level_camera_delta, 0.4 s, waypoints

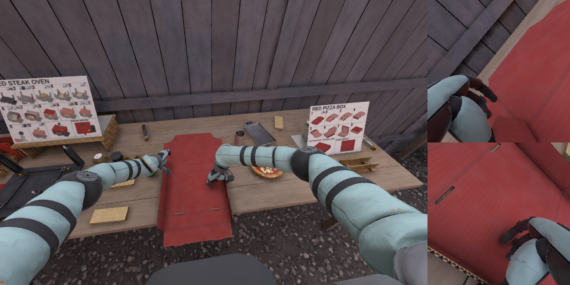R 30 674 391, 40 92 -2, -92 40 4, 41, tips 13 3 97, 13 76 98, 5 37 62. L -243 673 530, 4 96 27, -11 27 -96, 40, tips 12 -3 98, 13 -76 98, 5 -37 63. Base. Head -8 44. Camera 696, 0 71 71, 100 0 0

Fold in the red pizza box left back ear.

R500503500500500499503t500500500i500507501m500500500 L548491488492500501499t501500500i500500500m500501500 B500500500
